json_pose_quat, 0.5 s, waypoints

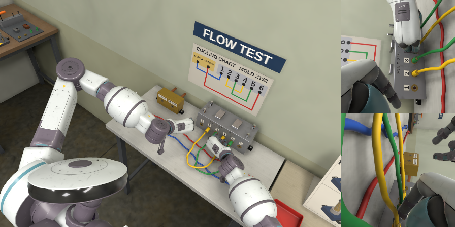R 844 -159 45, 89 4 -46, 0 100 9, 1, tips 20 43 153, 26 73 156, 9 56 78. L 747 30 121, 63 44 -64, -67 73 -15, 12, tips 21 -35 153, 23 -81 155, 8 -54 93. Base. Camera 25 -362 1080, 57 37 -74, 60 -80 7
{"right": {"position": [0.844, -0.159, 0.045], "rotation": [0.518, 0.026, 0.854, 0.038], "gripper": 0.001, "thumb": [0.020, 0.043, 0.153], "index": [0.026, 0.073, 0.156], "middle": [0.009, 0.056, 0.078]}, "left": {"position": [0.747, 0.030, 0.121], "rotation": [0.415, -0.360, 0.831, 0.088], "gripper": 0.012, "thumb": [0.021, -0.035, 0.153], "index": [0.023, -0.081, 0.155], "middle": [0.008, -0.054, 0.093]}, "base": [0.000, 0.000, 0.000]}

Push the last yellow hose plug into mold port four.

{"right": {"position": [0.830, -0.161, 0.069], "rotation": [0.518, 0.025, 0.854, 0.038], "gripper": 0.007, "thumb": [0.021, 0.037, 0.153], "index": [0.024, 0.079, 0.155], "middle": [0.009, 0.056, 0.081]}, "left": {"position": [0.737, 0.063, 0.112], "rotation": [0.388, -0.434, 0.802, 0.133], "thumb": [0.022, -0.034, 0.153]}}
